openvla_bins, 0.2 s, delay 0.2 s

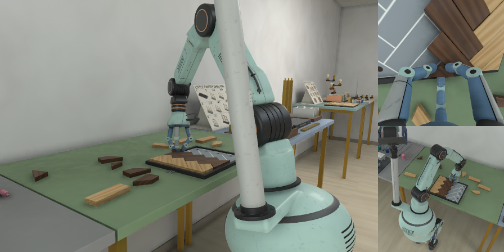R -42 92 1225, 0 100 -6, -92 -2 -40, 20, tips 0 -18 145, 16 9 145, -16 9 145. Base. Camera 1130, 2 -99 -17

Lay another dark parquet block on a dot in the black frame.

127 128 128 128 128 128 39 128 125 129 132 129 129 124 131 130 128 128 128
